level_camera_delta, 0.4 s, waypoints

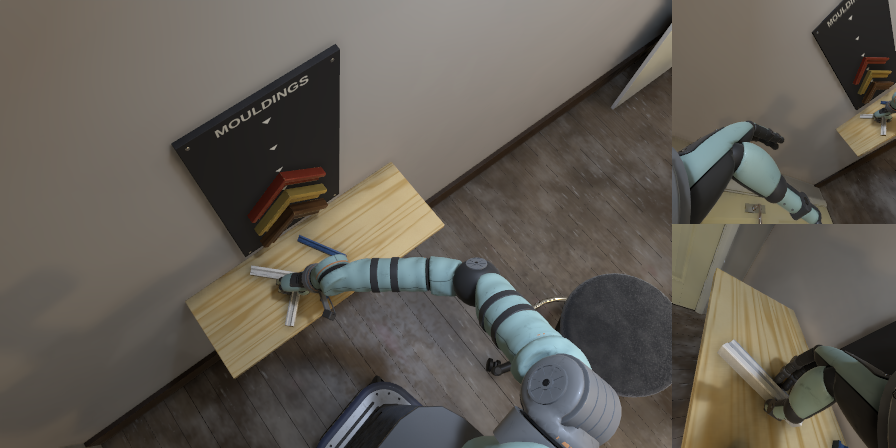R -104 1218 248, 0 100 0, -99 0 16, 22, tips 13 21 104, 18 56 105, 3 56 105. L -161 597 -157, 0 100 0, 75 0 -66, 81, tips 13 10 103, 18 -89 104, 3 -89 105. Base. Camera 1235, 0 95 33, 100 0 0

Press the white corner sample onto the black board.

R500502500500500500482t500507499i499494499m500497499 L500500500500500500500 B500500500
